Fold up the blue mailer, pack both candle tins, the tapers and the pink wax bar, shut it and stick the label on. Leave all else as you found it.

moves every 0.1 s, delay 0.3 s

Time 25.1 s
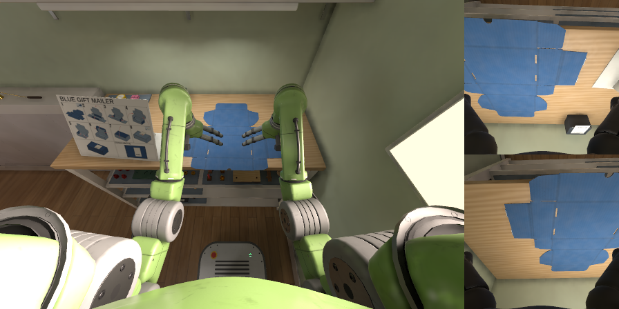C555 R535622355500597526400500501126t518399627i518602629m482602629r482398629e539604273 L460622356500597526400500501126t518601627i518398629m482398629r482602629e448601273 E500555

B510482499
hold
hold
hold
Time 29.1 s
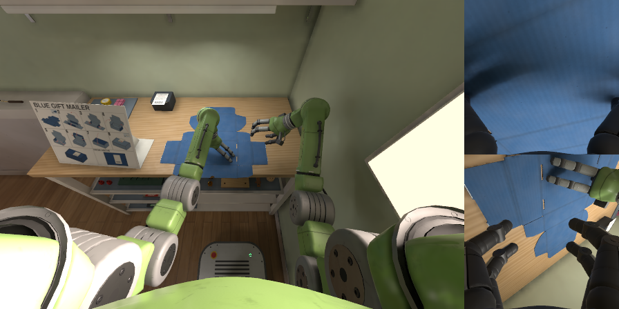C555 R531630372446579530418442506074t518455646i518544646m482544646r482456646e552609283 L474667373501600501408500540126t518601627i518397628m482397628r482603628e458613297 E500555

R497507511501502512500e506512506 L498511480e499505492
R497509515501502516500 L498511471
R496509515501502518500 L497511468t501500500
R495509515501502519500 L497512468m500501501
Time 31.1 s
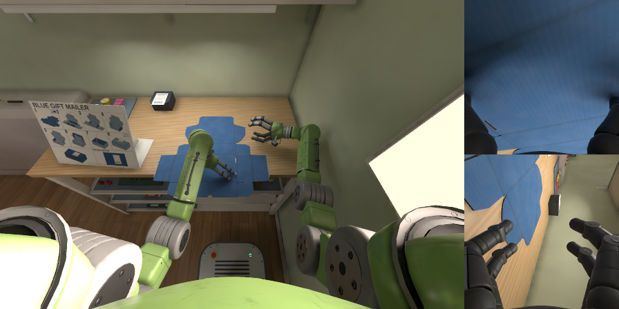C555 R525640390410524536477403508074t518455646i518545646m482545646r482456646e560617293 L472666346506599513407501538126t518601627i518398629m482398629r482600630e452621267 E500555

R499502503500500503500 L499501495521501500500
R500501502500500503500 L499501496521501501500i500504503
R499501502500500503500 L499501495521500501500
R499502502500500503500 L499501496521500501500
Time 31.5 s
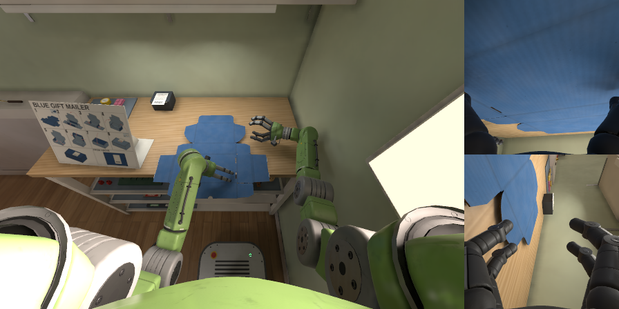C555 R525641393408516537486401508074t518455646i518545646m482545646r482456646e561616297 L472664346514589543407497537126t519601627i518397628m482398629r482602629e448628249 E500555

R499501502500500502500 L499502497517500501500i500504503
L499503498510500501500
hold
hold
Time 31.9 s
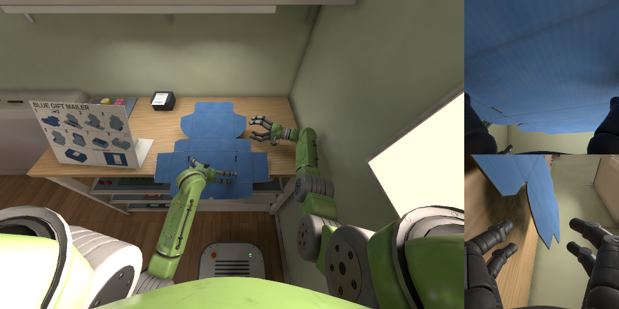C555 R525642394408513536489401508074t518455646i518545646m482545646r482456646e561616299 L472662346514574565407487535126t519601627i518397628m482398628r482602629e443631234 E500555

R485493499503500499500t500503500i500497500m500497500r500503500
R470487499506500498500t500509500i500491500m500491500r500509500
R461487501507500497500t500512500i500488500m500488500r500512500 Li500504503
R460492505505500498500t500512500i500488500m500488500r500512500
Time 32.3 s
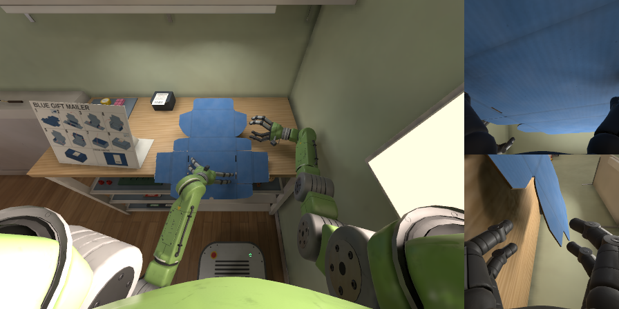C555 R525642395408512537490401508074t518455646i518545646m482545646r482456646e562615300 L472662345514571569407485534126t519601627i518397628m482398628r482602629e442631229 E500555

R461498510t500512500i500488500m500488500r500512500 Lt500499501
R463503513501500500500t500511500i500489500m500489500r500511500
R470504512501500500500t500507498i500490498m500490498r500510498
R477503509503500501500t500501500i500499500m500499500r500501500 L499504501501500500500
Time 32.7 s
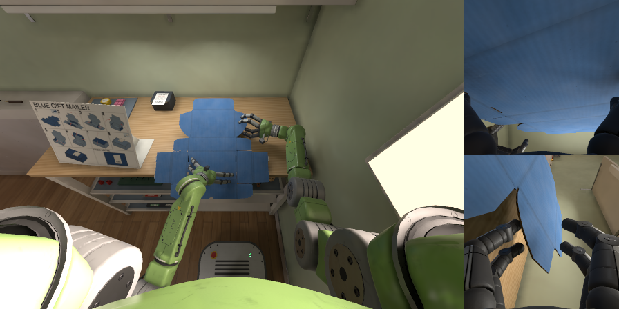C555 R510637396408512537487401500049t518468647i518533646m482533646r482467646e555618298 L473662345514571569407485534126t519601627i518398628m482398628r482602629e442631230 E500555

R487501505507501502500t500501500i500498500m500498500r500501500 L499504502501501497500t500499501
R495500502512502503500t500510498i500487497m500487497r500513497 L498505504502501494500
R499500502514502504500t500519493i500474490m500474490r500526490 L498506505502501493500
R500500502515501504500t500520492i500474489m500474489r500526489 L499506506502502492500t500498501
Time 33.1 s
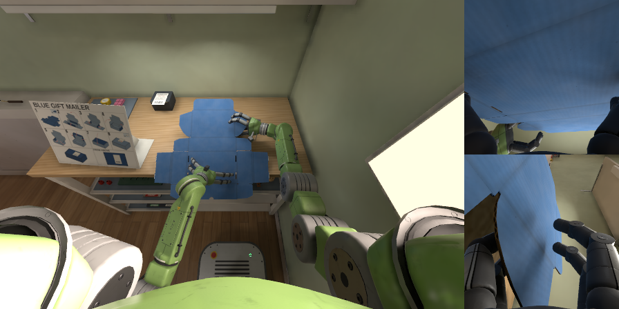C555 R498639401408510537488401496032t518476646i518524646m482524646r482476646e551616302 L473662345515570569407486535126t519602627i518397628m482398628r482602629e442631229 E500555

R500500503514501504500t500494502i500510504m500510504r500490504 L499507507502502491500
R500499503514500503500t500490504m500516506r500481507 L499508507501502491500
R500494500515497500500t500488504i500522508m500518506r500478507 L500510509500503492500t502498501
R500489497515495496500i500509502m500508502r500491502 L500510511i500502502
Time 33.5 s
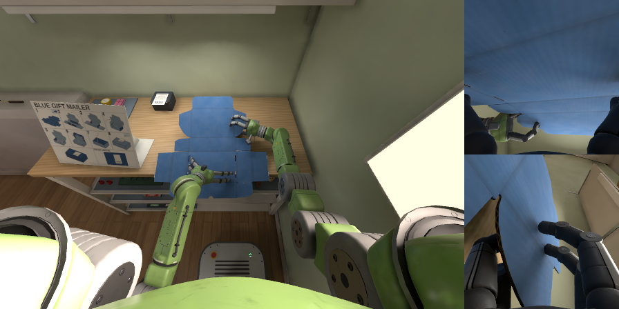C555 R497639402408498540492403477000t518486643i518501637m482510641r482494640e550618304 L472662347521567571407492535126t517602626i518399629m482398628r482602629e443632229 E500555

R500485496515493493500m500501500r500499500 L501511511499503495500t503497502
R501485495515491492500t500504499m500498499 L501512511t504497501i500503502
R502485494515490491500t500508498i500495499m500493498r500506499 L501512512i500504503
R502488493514490491500t500512496i500489497m500488496r500511497 L501512512t504498501
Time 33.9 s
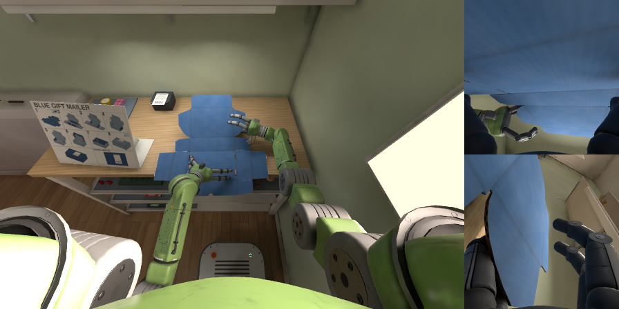C555 R498636401407492535492410457038t519470648i518523647m482526648r482474647e550616307 L471662350525564572407496536126t516601627i518397628m482398628r482602629e444632229 E500555

R502489493514491491500t500516495i500484494m500483494r500516494 L501512511i500505504
R501489492514490491500t500504500i500504501m500503501r500497501 L501511510t504499501
R500490489514489491500t500500501 L500511507i500506505
R500492487513489490500 Li500507505
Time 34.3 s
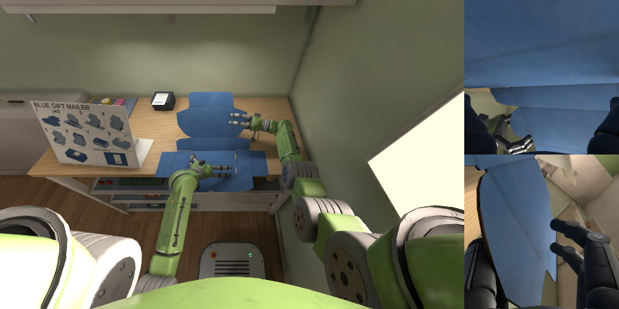C555 R498630398402497521489423437025t519476646i518517645m482517645r482482645e552612311 L472662354528564572407499537126t518600627i518396627m482398628r482602629e446633234 E500555

R499493485513489490500r500496501 Lt503499501
R499494485513489490500t500502499 Li500508506
R498495484512490489500m500501500 L499512501
R498495484512491488500t500503499 Li500508506
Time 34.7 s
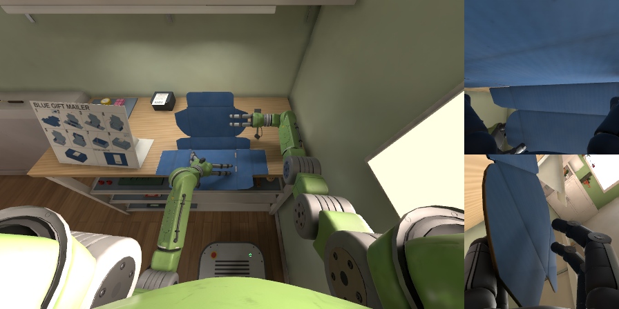C555 R499627393401508507489438422031t518475647i518522646m482521646r482478647e553608313 L472662356528564571407499538126t519601627i518396627m482398628r482602629e446634236 E500555

R497496483513492487500t500504499
R497496483513494487500
R496497482513495487500t500505499 Li500509506
R496498481513495487500
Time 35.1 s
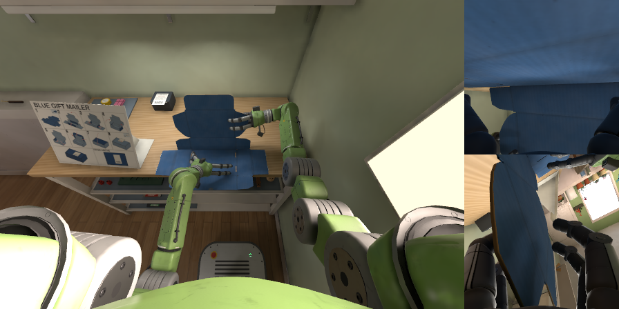C555 R498625386403524497492455411032t518475647i518523647m482523646r482477647e552608312 L472662357529564571407499538126t519601627i518396627m482398628r482602629e446634237 E500555

R497499478514496488500t500505498 Lt502498501
R498501475516497491500 Li500509506
R498504470517498494500
R498506465518499496500
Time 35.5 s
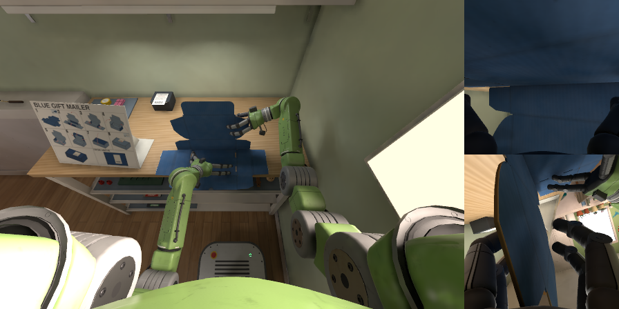C555 R497624378409542497492475404031t518476647i518523647m482523646r482477647e550612306 L472662357529564571407500538126t519601627i518397628m482398628r482602629e446634237 E500555

R499510464519499497500 Li500509506
R499513465519499498500
R499515469518499498500
R499517472516500498500t500502500
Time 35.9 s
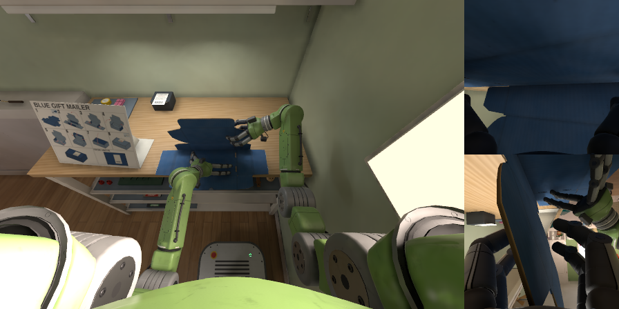C555 R497626365414550508491500400029t518478646i518523647m482523646r482477647e548622292 L472662357529564571407500537126t518601627i518397628m482398628r482602629e446634237 E500555

R498518475515500498500
R498517480512500499500
R499503498501499501500 L499512502498500500500
R501490518489498504500t501501500 L500512502497500501500
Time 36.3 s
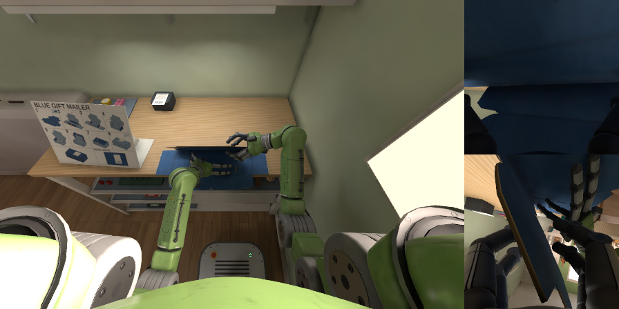C555 R497632353415549520492526404029t518478646i518523647m482523646r482477647e547632273 L472662357529564571407500537126t518601627i518398628m482398628r482602629e446634237 E500555

R501483531482497507500 L500512502495500502500
R501485533481497508500 L500512502493500502500
R502487533482498508500 L499512502491499503500
R502489532482499509500t499500500 L499513502490499504500
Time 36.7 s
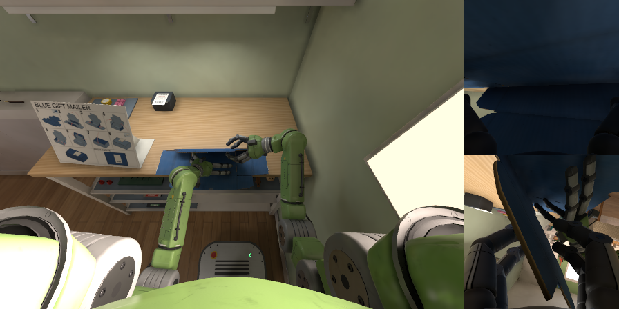C555 R497631354414547518493524403028t519479646i518523647m482523646r482477647e547633270 L472662357528566570407500538126t518601627i518398629m482398628r482602629e446634239 E500555

R502492531483499510500 L500513502489500504500
R501494530483500510500t499499500 L500513502489500504500
R501497528484501511500t500499500 L500513501490500504500i500507505
R502500526485503512500 L499513501491500503500
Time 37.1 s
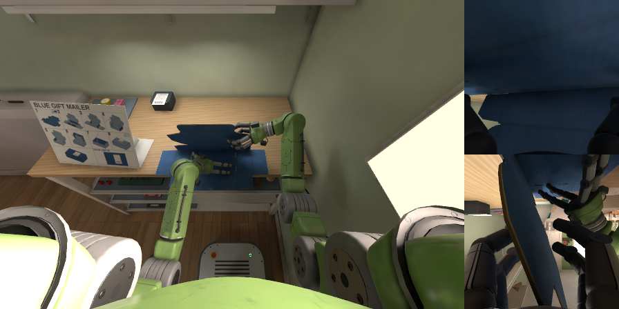C555 R497626366408538504495497400029t519478647i518523647m482523646r482477647e549625288 L472663357525575561407500537126t518601627i518398629m482398628r482602629e447633243 E500555

R502502524485503512500 L499513501491500503500
R502502524485504512500 L499513500491500503500
R501503523485504512500 L499513500491500503500
R500504523484505511500 L499513500491500503500i500507505
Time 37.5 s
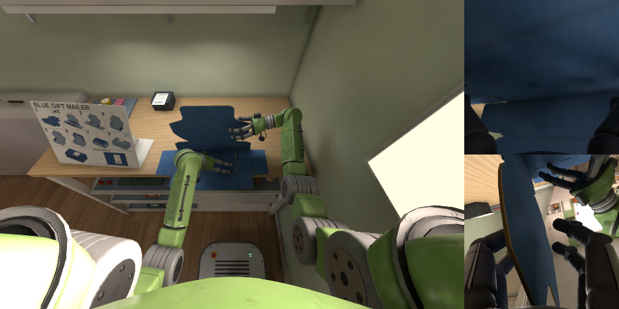C555 R498624376403522498496474403030t518477647i518523647m482523646r482477647e551618301 L472664357520584551407500538126t519601627i518398629m482398628r482602629e448631251 E500555

R499506522484505510500 L499513500491500503500
R499507521484506510500 L499513499491499504500t502499502
R499508520484506510500 L499513499490499504500
R500508520484507509500 L499512499490500504500i500507505
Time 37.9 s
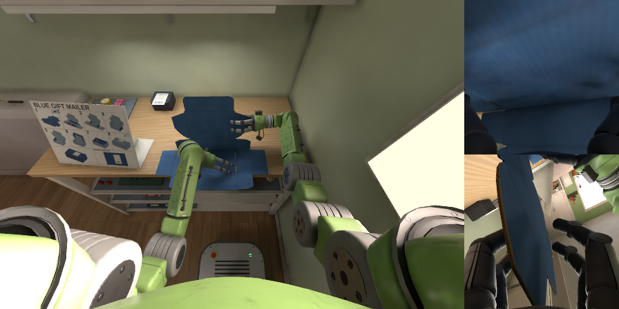C555 R499625386400505500498453412030t518477647i518523647m482523646r482477647e553612309 L472664357516590540407500538126t519601627i518398629m482398628r482602629e449629258 E500555

R508509517485509506500 L498512499490500504500t501498502
R518512514486511504500 L498513499489499505500
R530514508488513501500e511520478 L498513498487499505500e503498511
R538513502490515498500 L498513498486499506500t500497502i500506505
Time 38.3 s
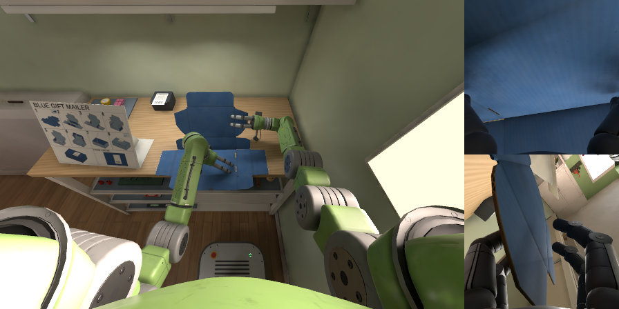C555 R499627394401492509499434425030t518477647i518523647m482523646r482477647e553605317 L472665357512595528408500538126t520602627i518398629m482398628r482602629e451626266 E500555

R546511493493514495500 L498513499486500507500
R547507487496512494500 L498513498487500506500t500497502
R531503490498508496500 L499512497492500504500
R511502495 L498511497496499502500
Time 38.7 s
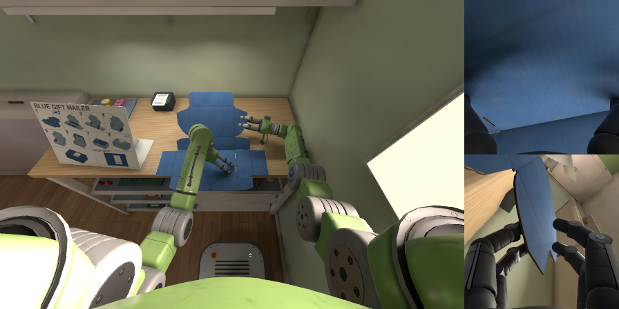C555 R513634397404495528486423438030t518477647i518523647m482523646r482477647e557613309 L472667357505599510407500538126t519602627i518397628m482398628r482602629e453623275 E500555

L498511497t499498502
Li500508506
Lm500501501
hold
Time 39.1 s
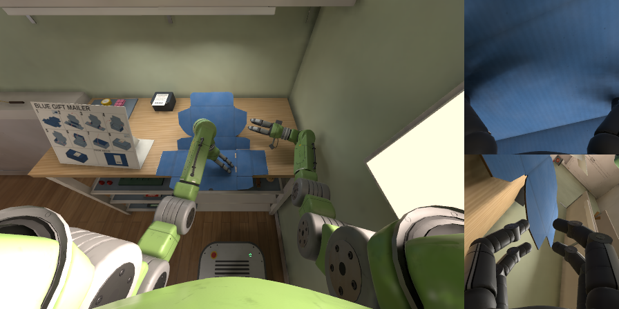C555 R524635394407500537476422442030t518477647i518523647m482523646r482477647e560621298 L472668357501600501407500537126t519601627i518397628m482397628r482603628e455619283 E500555

R501497490 Lt499498502r500498501
R504493471500500499500 L499511496
R504491460498500496500 L503511491m500502501
R500490463495501492500 L510511483t499498501r500499501
R498490471493502488500 L516511476m500502501
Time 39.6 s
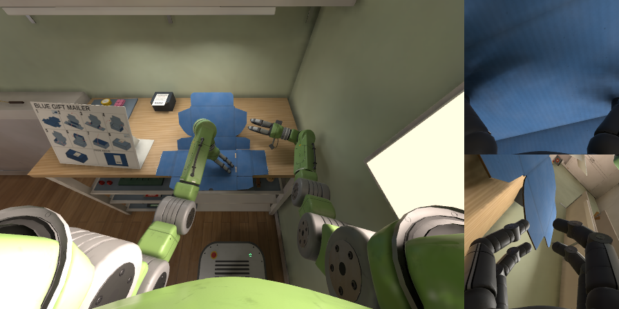C555 R524635392407500537477422441030t518477647i518523647m482523646r482477647e560622296 L472668357501600501407500538126t519601627i518397628m482397628r482603628e455619282 E500555

R497491476492502487500 L518510473
R498493482494501489500 L515504477i500505504
R499496490496500493500 L509495485500501501500m500499500r500496503
R501498493496500494500 L504487491504499500500i500504503m500498499
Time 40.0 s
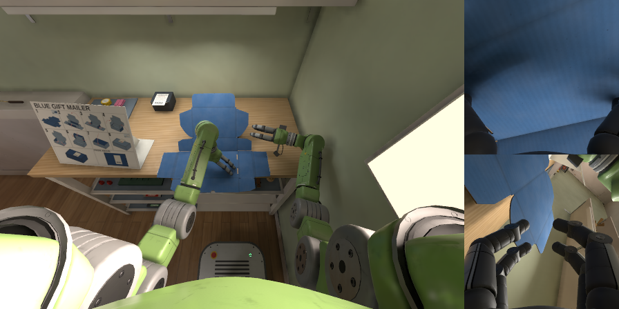C555 R525632378409512539467422447030t518477647i518523647m482523646r482477647e558628281 L476667352501600501407501537126t518601627i518399630m482399629r482604627e456619279 E500555

R503497490494501490500 L500482494509497498500i500502502
R504494486493502486500 L499481492512496497500t500501499i500496497r500501499
R503493483492503485500 L499482490513495496500t500502499i500495496
R503495486493502488500 L499486492510496496500i500495496
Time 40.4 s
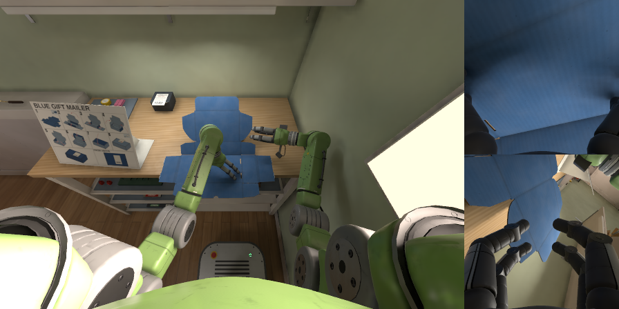C555 R525630373412526539457423454030t518477647i518523647m482523646r482477647e556628276 L479665346502600502407501536126t518599628i518403633m482398629r482601629e455619273 E500555

R502498493496501493500 L499493496505498498500
hold
L500501501
hold
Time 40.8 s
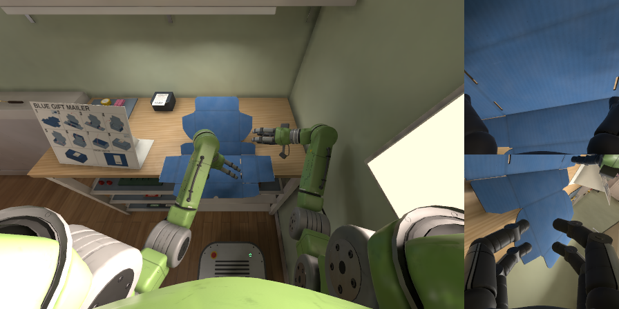C555 R527629367420546538441428464030t518477647i518523647m482523646r482477647e555626274 L480658344506598519405500531126t518601627i518399630m482397629r482601630e453621263 E500555

hold
hold
R499498497
R499498497
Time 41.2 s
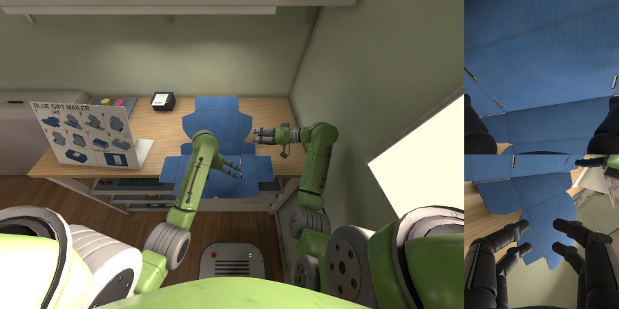C555 R527629367421549537439429465030t518477647i518523647m482523646r482477647e555625274 L479658344506598520405500530126t518601627i518398629m482398629r482601630e452622262 E500555

hold
hold
hold
hold
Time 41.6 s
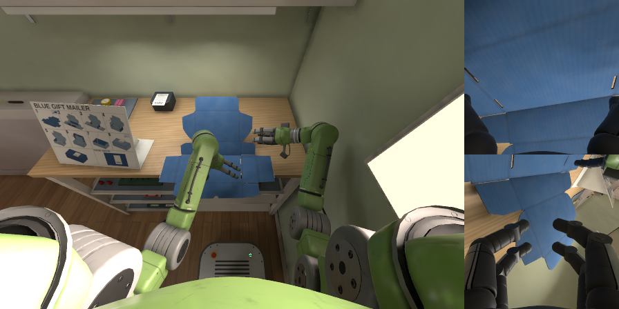C555 R527628367421548538439429464030t518477647i518523647m482523646r482477647e555625274 L479658344506598520405500530126t518601627i518398629m482398629r482601630e452622263 E500555

B495504500
B485513500
B473524499
B465532499
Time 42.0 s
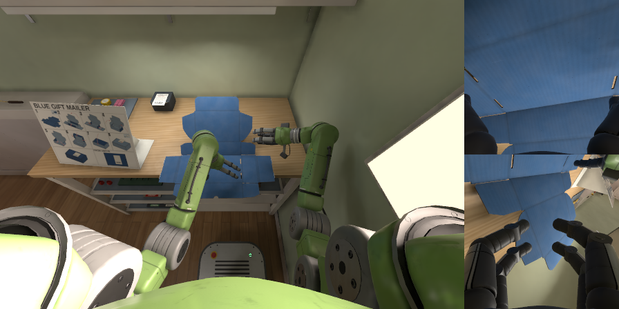C555 R527628366421548538440429464030t518477647i518523647m482523646r482477647e555625274 L479658344506598520405500530126t518601627i518398629m482398629r482601630e452622262 E500555

B464533499
B470528500
B482516500
hold
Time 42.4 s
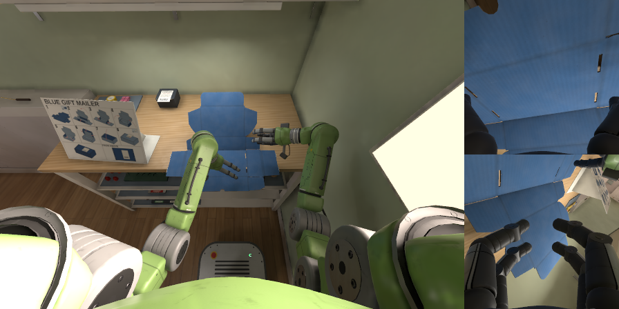C555 R526628365421548537440429464030t518477647i518523647m482523646r482477647e555625274 L478658343506598520405500530126t518601627i518398629m482398629r482601630e453622263 E500555

hold
hold
hold
hold
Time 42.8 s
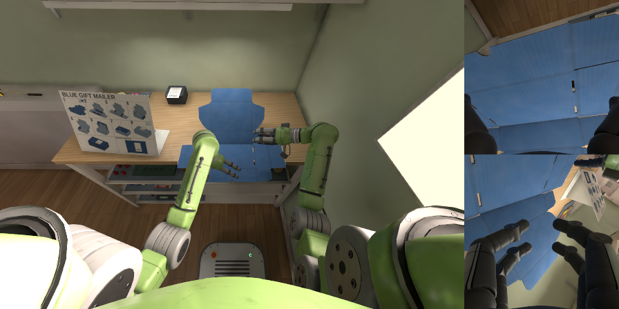C555 R528628368421549538439429464030t518477647i518523647m482523646r482477647e557625276 L481657345507598520405500530126t518601627i518398629m482398629r482601630e455622265 E500555

hold
hold
hold
hold
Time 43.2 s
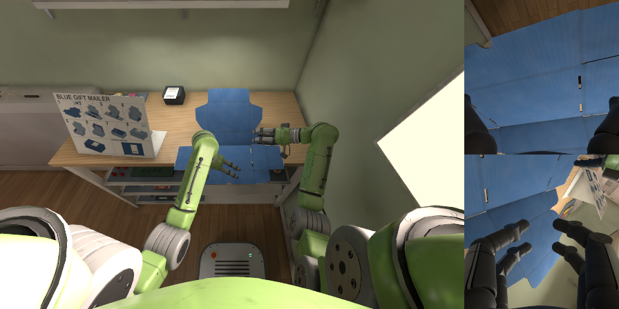C555 R526628366421548538440429464030t518477647i518523647m482523646r482477647e554625273 L479658343506598520405500530126t518601627i518398629m482398629r482601630e452622262 E500555

hold
R505501501498501497500t500497500i500503500m500503500r500497500 L504499492507497499500t500497502i500503502m500503502r500497502
R510503503496501493500t500492500i500509500m500509500r500491500 L506498484514495498500t500491507i500510506m500510506r500490506
R513504505495501491500t500487500i500514500m500514500r500486500 L507498480518493497500t500488510i500513509m500513508r500487509
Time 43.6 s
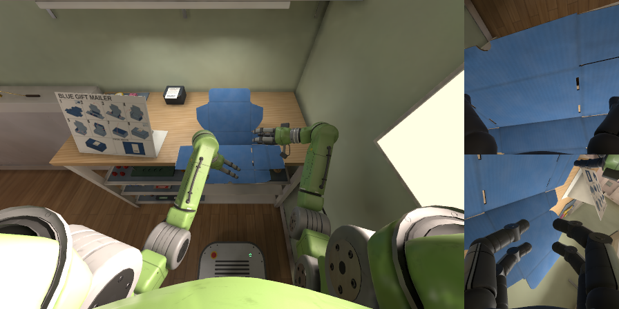C555 R527629367421548537440429465030t518477647i518523647m482523646r482477647e555625274 L479658344506598519405500530126t518601627i518398629m482398629r482601630e452622262 E500555

R513504506496502491500t500484500i500517500m500517500r500483500 L508498481518493497500t500488509i500513508m500511507r500487508
R514505507495502491500t500482500i500518500m500518500r500482500 L509499482517493497500t500488509i500511507m500510507r500489507
R514506507495502491500t500482500i500519500m500519500r500481500 L509499483517493498500t500489508i500509506m500511507r500489507
R513505508495501491500t500482500i500519500m500519500r500481500 L508499483518493498500t500490506i500511507m500514508r500488507
